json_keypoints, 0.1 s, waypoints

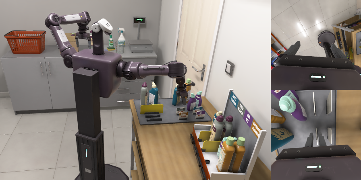R 353 -561 114, 13 -23 -97, -87 -50 0, 18. L 414 357 414, 0 0 -100, 0 -100 0, 110. Base. Camera -1162 -723 959, 83 31 -45, 37 -93 3
{"right": {"points": [336.9, -534.1, 229.9, 369.2, -551.7, 114.1, 336.1, -570.6, 114.0]}, "left": {"points": [414.5, 356.9, 534.0, 414.3, 291.9, 414.0, 414.3, 421.9, 413.9]}, "base": [0.0, 0.0, 0.000]}

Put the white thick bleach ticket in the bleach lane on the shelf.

{"right": {"points": [337.7, -534.1, 208.4, 369.2, -552.1, 92.4, 336.0, -570.9, 92.6]}, "left": {"points": [414.2, 357.6, 534.0, 414.1, 292.5, 414.1, 414.1, 422.5, 413.9]}, "base": [-0.7, 0.2, 0.000]}
